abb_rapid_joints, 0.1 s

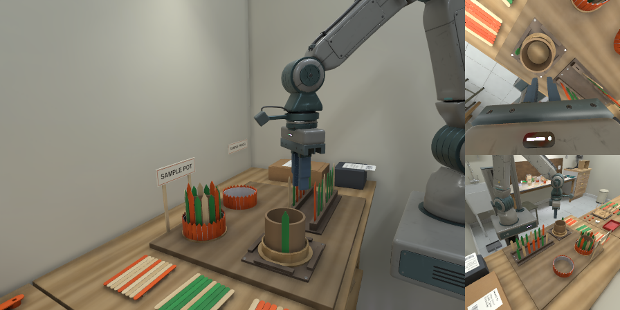R joints -31 10 14 121 -3 49 -6, 346 272 174, 0 0 -100, 79 -62 0, 18. Torso joints 480. Camera 110 801 363, 61 -76 -21, -78 -62 -4
MoveAbsJ [-30.9,10.5,13.9,120.6,-3.0,49.1,-5.5], vmax, fine, tool0;
g_MoveTo 17.9;
Set_torso [479.7];

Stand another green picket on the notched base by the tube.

MoveAbsJ [-27.4,7.7,13.9,123.2,-2.7,49.4,-18.0], vmax, fine, tool0;
